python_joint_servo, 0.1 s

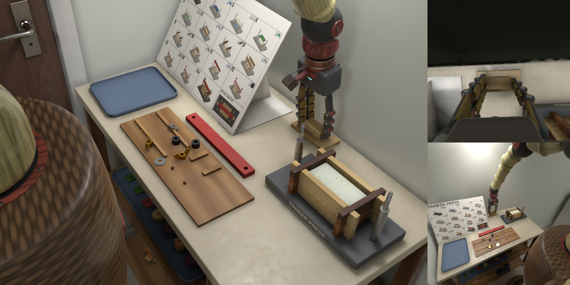R joints -15 53 29 63 -2 26 8, 730 178 40, 14 2 -99, 14 -99 0, 59. Torso joints 404. Camera 140 -510 732, 32 69 -66, 91 -42 0
arm.servo_j([-0.254, 0.933, 0.512, 1.093, -0.039, 0.458, 0.145])
arm.gripper.move(0.059)
torso.move(0.404)

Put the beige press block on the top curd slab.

arm.servo_j([-0.254, 0.914, 0.514, 1.106, -0.038, 0.461, 0.144])
arm.gripper.move(0.052)
